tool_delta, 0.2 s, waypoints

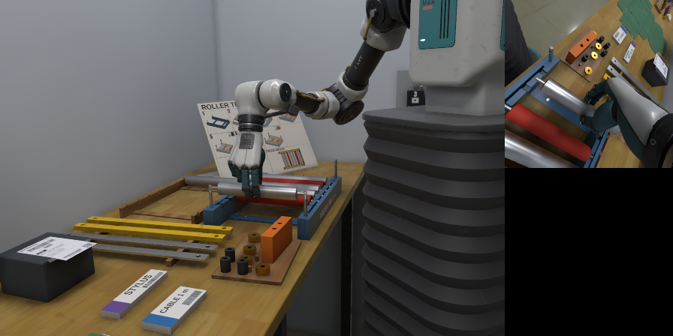R -1 287 1027, 8 96 29, -27 30 -92, 25, tips 15 27 124, 23 68 126, 5 68 125, -10 43 56, -22 42 51. Base. Camera 380, -1 22 97, 100 4 0

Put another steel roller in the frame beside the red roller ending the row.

R511510504500501499485t503531488i498482494m500484494r500500500l501499501 B500500500
